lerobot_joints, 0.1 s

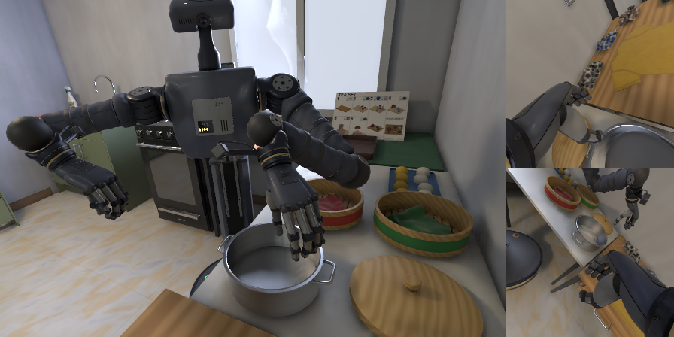R joints 71 70 -66 118 111 -70 -42, 417 -219 221, 0 0 -100, 8 100 0, 35, tips 15 22 124, 21 72 125, 4 72 125, -12 73 122, -28 74 109. L joints 46 31 -41 120 16 -110 61, 546 188 207, 13 4 -99, -93 -33 -14, 69, tips 15 -5 124, 21 -89 125, 4 -89 125, -13 -90 122, -28 -91 108. Torso joints 686. Base. Camera 930 156 521, -92 -5 -39, -2 100 -8
{"right_j1.pos": 71.0, "right_j2.pos": 70.4, "right_j3.pos": -65.8, "right_j4.pos": 117.5, "right_j5.pos": 111.5, "right_j6.pos": -69.9, "right_j7.pos": -42.3, "right_grip.pos": 36, "right_thumb_x.pos": 14.7, "right_thumb_y.pos": 22.0, "right_thumb_z.pos": 124.2, "right_index_x.pos": 21.2, "right_index_y.pos": 71.7, "right_index_z.pos": 125.0, "right_middle_x.pos": 4.1, "right_middle_y.pos": 71.9, "right_middle_z.pos": 125.0, "right_ring_x.pos": -12.5, "right_ring_y.pos": 72.5, "right_ring_z.pos": 121.7, "right_little_x.pos": -28.0, "right_little_y.pos": 74.2, "right_little_z.pos": 109.3, "left_j1.pos": 46.2, "left_j2.pos": 31.5, "left_j3.pos": -40.5, "left_j4.pos": 120.3, "left_j5.pos": 16.5, "left_j6.pos": -109.8, "left_j7.pos": 60.8, "left_grip.pos": 72, "left_thumb_x.pos": 15.1, "left_thumb_y.pos": -4.8, "left_thumb_z.pos": 124.4, "left_index_x.pos": 21.2, "left_index_y.pos": -89.1, "left_index_z.pos": 125.3, "left_middle_x.pos": 3.6, "left_middle_y.pos": -88.8, "left_middle_z.pos": 125.1, "left_ring_x.pos": -12.7, "left_ring_y.pos": -89.7, "left_ring_z.pos": 121.6, "left_little_x.pos": -27.5, "left_little_y.pos": -91.4, "left_little_z.pos": 108.5, "t1.pos": 685.6, "forward.pos": 0.0, "left.pos": 0.0, "turn_left.pos": 0.0}

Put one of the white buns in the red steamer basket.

{"right_j1.pos": 71.0, "right_j2.pos": 70.2, "right_j3.pos": -65.8, "right_j4.pos": 117.4, "right_j5.pos": 111.4, "right_j6.pos": -70.0, "right_j7.pos": -42.4, "right_grip.pos": 36, "right_thumb_x.pos": 14.8, "right_thumb_y.pos": 21.8, "right_thumb_z.pos": 124.3, "right_index_x.pos": 21.2, "right_index_y.pos": 71.6, "right_index_z.pos": 125.0, "right_middle_x.pos": 4.1, "right_middle_y.pos": 71.7, "right_middle_z.pos": 124.9, "right_ring_x.pos": -12.4, "right_ring_y.pos": 71.9, "right_ring_z.pos": 121.6, "right_little_x.pos": -28.0, "right_little_y.pos": 73.7, "right_little_z.pos": 109.3, "left_j1.pos": 46.1, "left_j2.pos": 31.5, "left_j3.pos": -40.5, "left_j4.pos": 120.3, "left_j5.pos": 16.4, "left_j6.pos": -109.7, "left_j7.pos": 60.8, "left_grip.pos": 72, "left_thumb_x.pos": 15.5, "left_thumb_y.pos": -5.4, "left_thumb_z.pos": 124.3, "left_index_x.pos": 21.2, "left_index_y.pos": -89.2, "left_index_z.pos": 125.3, "left_middle_x.pos": 3.6, "left_middle_y.pos": -88.7, "left_middle_z.pos": 125.1, "left_ring_x.pos": -12.7, "left_ring_y.pos": -89.8, "left_ring_z.pos": 121.6, "left_little_x.pos": -27.4, "left_little_y.pos": -91.6, "left_little_z.pos": 108.7, "t1.pos": 685.7, "forward.pos": 12.9, "left.pos": 0.7, "turn_left.pos": 6.3}
